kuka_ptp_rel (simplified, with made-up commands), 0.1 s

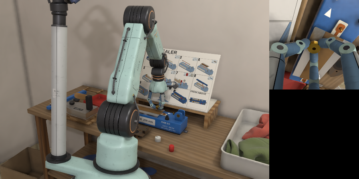R joints 0 18 108 -1 43 -164, 448 -7 90, 3 -1 -100, -96 28 -3, 19, tips 0 -17 146, 15 9 146, -15 8 146. Torso joints 204. Base. Camera -791 -347 665, 87 33 -35, 35 -94 -1

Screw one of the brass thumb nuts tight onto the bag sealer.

PTP_REL {A1 0.04, A2 0.23, A3 -0.01, A4 0.01, A5 -0.21, A6 -0.05}
GRIP(4.0)
